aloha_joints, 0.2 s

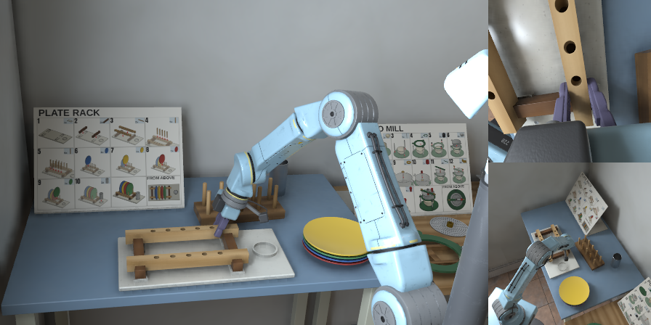R joints 30 36 19 103 5 39 -87, 595 -88 898, 24 28 -93, 76 -65 0, 23. Torso joints 467. Camera -153 886 1638, 52 -75 -40, -80 -60 6
[0.518, 0.628, 0.332, 1.796, 0.094, 0.688, -1.512, 0.32, 0.467]

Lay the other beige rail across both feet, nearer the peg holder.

[0.518, 0.628, 0.332, 1.796, 0.094, 0.688, -1.512, 0.46, 0.467]
